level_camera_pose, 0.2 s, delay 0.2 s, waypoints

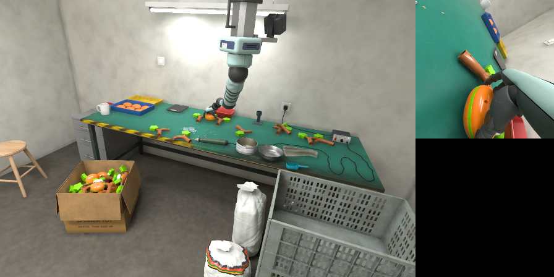R 56 757 2032, 13 91 38, -89 -7 46, 79, tips 6 -20 119, 26 102 125, 5 46 63, -12 43 55, -28 40 50. Base. Camera 1544, 2 44 90, 100 -5 0
R514689758513591538411493546079t500500500i500500500m500500500r500500500l500500500 B500500500

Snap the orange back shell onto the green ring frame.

R515685757512592537411494546074t501506502m500499499l500500501
